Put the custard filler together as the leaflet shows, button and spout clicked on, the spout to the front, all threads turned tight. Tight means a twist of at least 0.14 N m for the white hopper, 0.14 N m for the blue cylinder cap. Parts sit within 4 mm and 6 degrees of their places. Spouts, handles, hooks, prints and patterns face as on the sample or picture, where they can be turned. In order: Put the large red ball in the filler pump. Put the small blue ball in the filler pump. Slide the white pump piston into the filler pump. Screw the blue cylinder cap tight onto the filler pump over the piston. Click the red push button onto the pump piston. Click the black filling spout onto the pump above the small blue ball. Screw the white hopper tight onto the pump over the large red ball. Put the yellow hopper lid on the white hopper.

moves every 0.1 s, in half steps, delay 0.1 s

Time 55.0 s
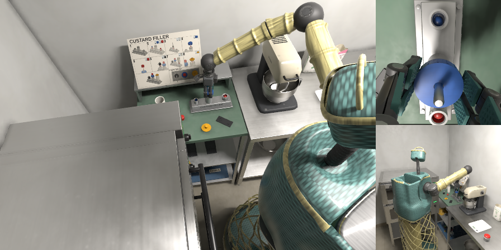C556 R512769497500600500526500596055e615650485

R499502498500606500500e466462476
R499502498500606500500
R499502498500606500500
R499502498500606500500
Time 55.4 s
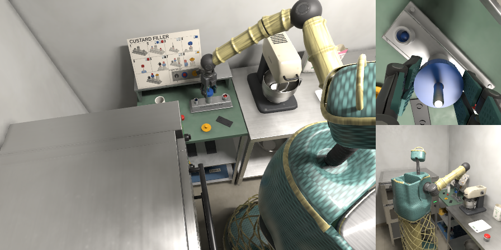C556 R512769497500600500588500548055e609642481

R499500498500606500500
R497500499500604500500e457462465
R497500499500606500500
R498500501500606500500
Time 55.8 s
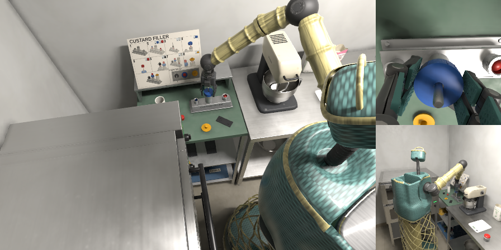C556 R512769497500600500596500471055e601634474

R498500501500604500500
R498500501501602502500
R498498501500582500500e473482475
R498498501500558500500e488492488
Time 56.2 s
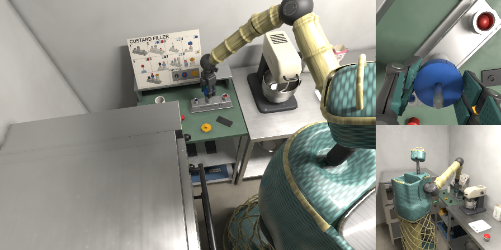C556 R512770497500600500548500413055e592627466

R500498500501532502500
hold
R498498501500502500500
hold
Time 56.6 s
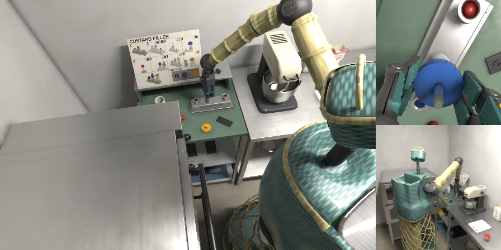C556 R512770497500600500530500404055e590626464

hold
R498498501500500500517
hold
hold
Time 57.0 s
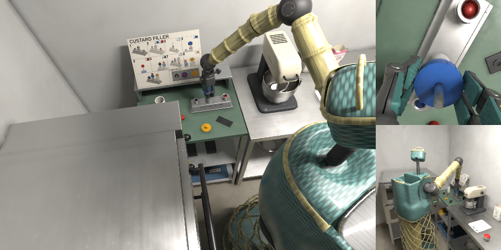C556 R512769497500600500529500404063e590626464

R501500497
R501500497500496500500
R499500498500480500500
R500500500500458500500
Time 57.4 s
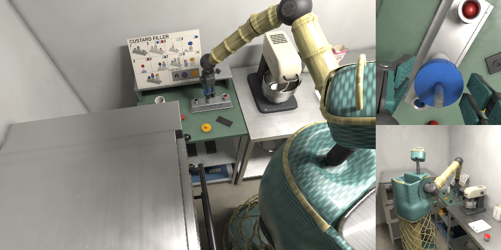C556 R512769497500600500532500405072e590626464

R500500500500432500500
R502500499500410500500
R502500499500398500500
R500500500500396500500
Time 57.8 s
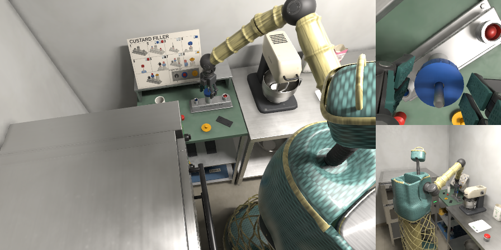C556 R512769497500600500578500437072e596630470

R500502500500398500500
R500500500501398502500
R502500499500396500500e536534527
R502500499500396500500
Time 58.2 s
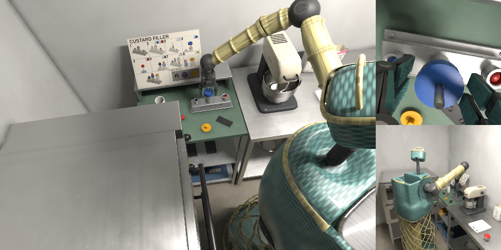C556 R512769497500600500599500510072e606639478

R499500498500396500500
R499500498500396500500
R501502497500398500500
R499500498498398501500
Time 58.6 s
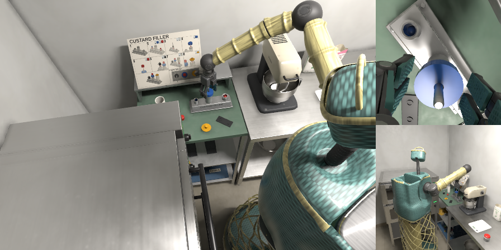C556 R512769497500600500563500578072e613647484

R499500498500396500500e518528515
R500500500500396500500
R501500497500398500500
R502500499500400500500
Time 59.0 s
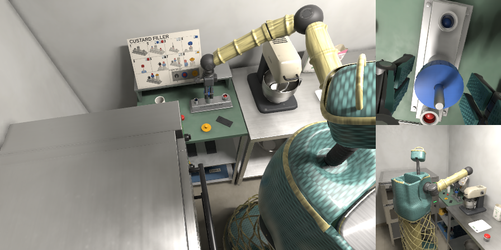C556 R512769497500600500490500599072e617653487

R500500500500418500500
R500500500500442500500
R499500498500468500500
R499500498
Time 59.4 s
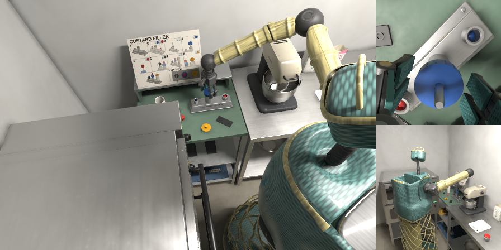C556 R512769497500600500438500579072e620659489

hold
hold
R499500498500500500477
hold
hold
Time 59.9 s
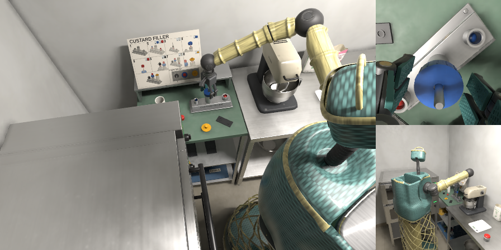C556 R512769497500600500438500578069e620659489

hold
R502500499500504500500
R502500499500522500500
R502500499500544500500
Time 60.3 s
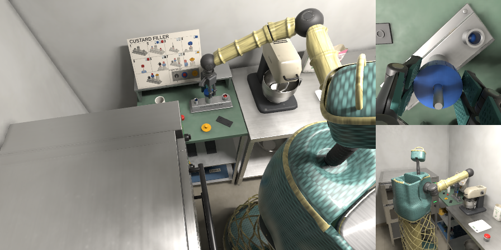C556 R512769497500600500439500579055e620659489

R502502499500572500500
R501502497500594500500
R501502497500606500500
R501502497500608500500e478466483
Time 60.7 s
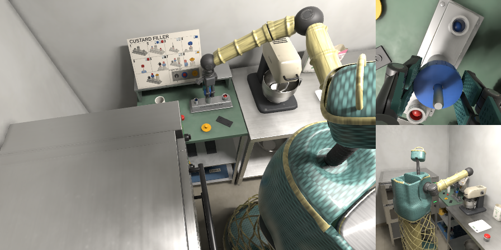C556 R512769497500600500484500599055e618655488

R501502497500608500500
R501500497500608500500
R501500497500608500500
R501500497500610500500
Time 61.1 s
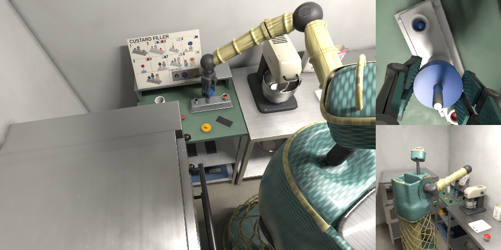C556 R512769497500600500560500580055e614648484

R501500497498610501500e468460475
R500500496498608501500
R500500496500608500500
R500500496500608500500
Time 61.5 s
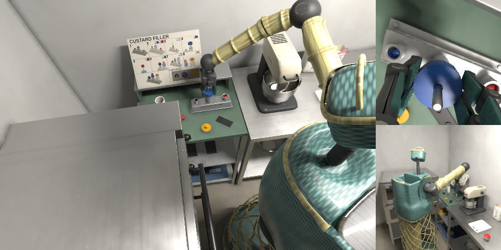C556 R512770497500600500599500512055e607640479

R500500496500608500500
R498500497500608500500
R498500497500608500500
R498500497501606502500e449462456
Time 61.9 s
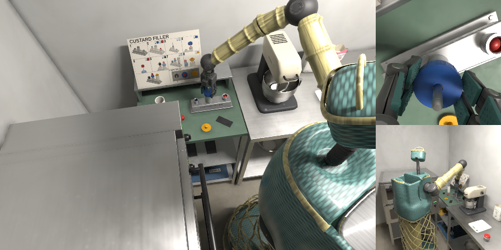C556 R512770497500600500577500436055e599632472

R498500497501588502500
R496498498500562500500
R496498498500534500500
hold
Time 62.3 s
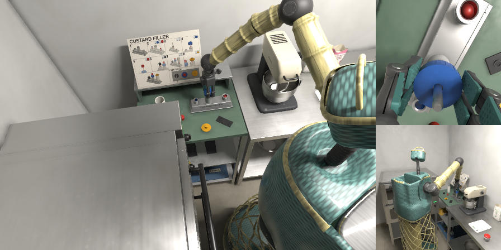C556 R513770497500600500524500403055e591626465

hold
R496498498500500500517
hold
hold
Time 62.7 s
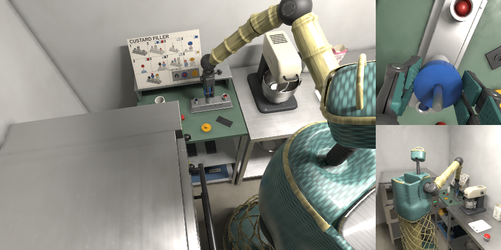C556 R513770497500600500519500402055e590626465

hold
R500500500501498502500
R500500500500480500500
R500500500500456500500
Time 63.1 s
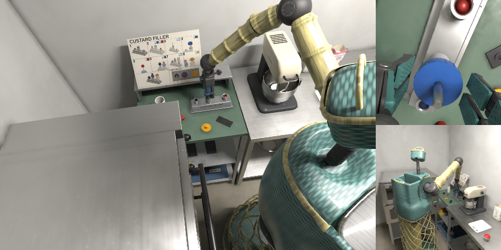C556 R512770497500600500519500402072e590626464

R500500500500428500500
R503500501500406500500
R503500501500396500500e544532536
R500500500500394500500
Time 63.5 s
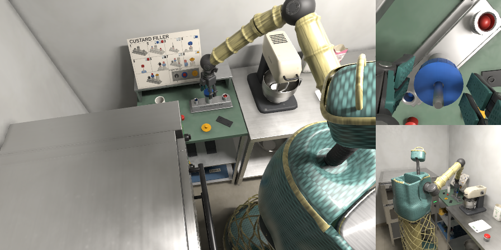C556 R512770497500600500565500424072e597631471

R499500498500394500500
R499500498500394500500
R502502499500394500500
R500500500500394500500
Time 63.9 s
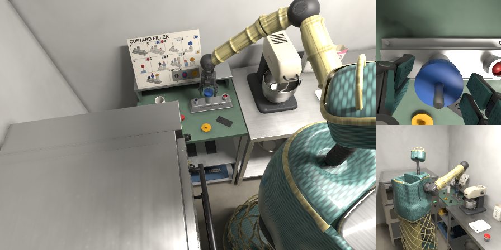C556 R512770497500600500600500494072e606639478

R499500498500392500500e528534523
R499500498500392500500
R499500498500394500500
R500500500500394500500
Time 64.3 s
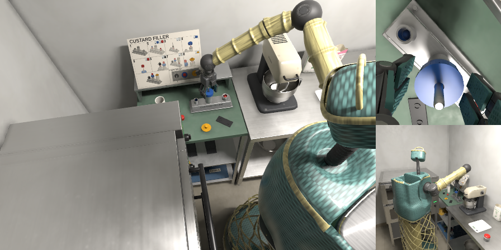C556 R512770497500600500573500568072e612647484

R500500500500394500500
R501500497500394500500
R499500498500394500500
R500500500500396500500
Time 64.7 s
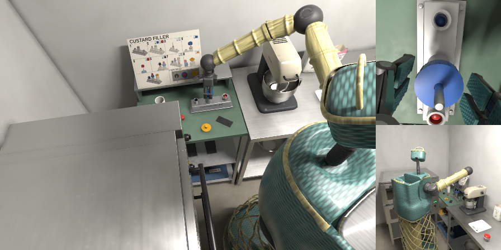C556 R512770497500600500502500600072e617654488

R500502500500416500500
R500500500500440500500
R499500498500466500500
hold
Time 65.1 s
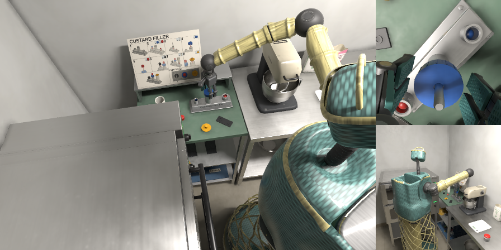C556 R512770497500600500442500582072e620659490

hold
hold
R499498498500500500477
hold
hold
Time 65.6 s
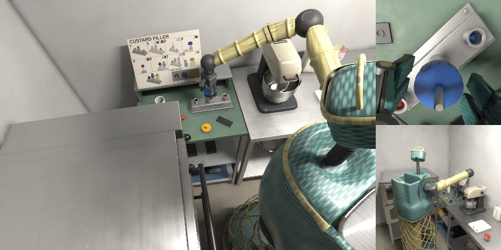C556 R512770497500600500438500578072e620660490

R500500500
hold
hold
R501500497500510500500
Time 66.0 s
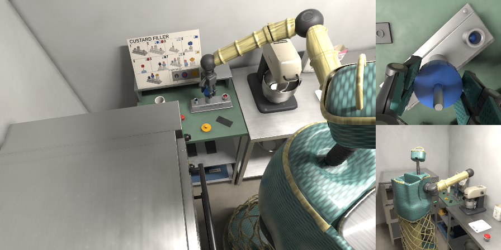C556 R512770497500600500438499578056e620660490

R501502497500532500500
R501502497500558500500
R501502497500584500500e486476490
R501502497498602501500
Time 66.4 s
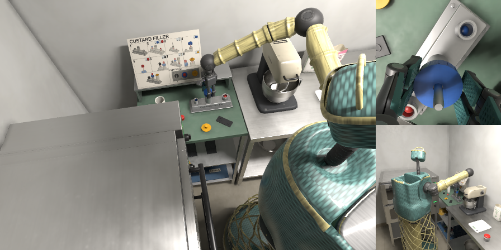C556 R512770497500600501465499594056e619658489

R501502497498608501500
R501502497500608500500
R501502497499608498500e475466482
R501502497498608501500
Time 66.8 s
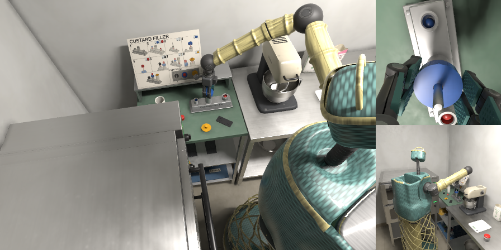C556 R512770497500600501543500590056e616652486

R501502497498608501500
R501502497498608501500
R501502497498608501500
R500500496498608501500e466460472
